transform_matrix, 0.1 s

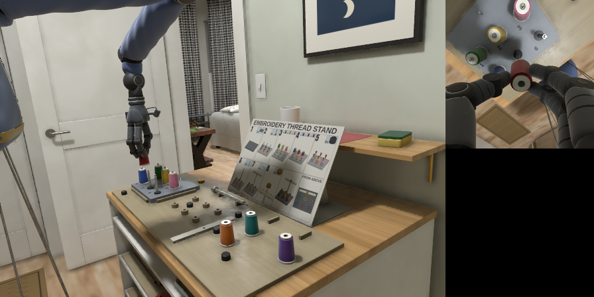R 543 89 184, -1 -1 -100, -60 -80 2, 24, tips 0 -24 176, 15 22 177, -15 23 178. Camera 344 -1099 422, 40 89 -21, 90 -42 -8
matrix: 0.796 -0.605 -0.011 0.543 -0.605 -0.796 -0.011 0.089 -0.002 0.015 -1.000 0.184; gripper: 0.024; thumb: 0.000 -0.024 0.176; index: 0.015 0.022 0.177; middle: -0.015 0.023 0.178

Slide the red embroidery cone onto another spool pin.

matrix: 0.797 -0.604 -0.007 0.542 -0.604 -0.797 -0.003 0.098 -0.004 0.007 -1.000 0.171; gripper: 0.009; thumb: 0.000 -0.012 0.172; index: 0.015 0.014 0.175; middle: -0.015 0.013 0.175
